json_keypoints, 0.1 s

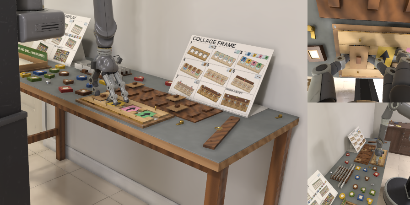R 470 -2 31, 0 0 -100, -19 -98 0, 53, tips 0 -40 176, 30 108 169, 0 37 178, -30 108 169. Base. Camera -802 -980 539, 82 47 -32, 51 -86 6
{"arm": {"points": [470.5, -1.7, 151.0, 477.1, 34.4, 31.0, 463.4, -37.6, 31.0], "thumb": [0.0, -39.7, 175.7], "index": [30.3, 108.0, 169.3], "middle": [0.0, 36.8, 178.0], "ring": [-30.3, 108.4, 169.2]}, "base": [0.0, 0.0, 0.000]}

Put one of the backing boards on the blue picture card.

{"arm": {"points": [470.5, -1.7, 151.9, 477.6, 36.9, 31.9, 463.1, -39.9, 31.9], "thumb": [0.0, -41.9, 175.8], "index": [30.3, 108.1, 169.2], "middle": [0.0, 39.7, 178.0], "ring": [-30.3, 108.0, 169.4]}}
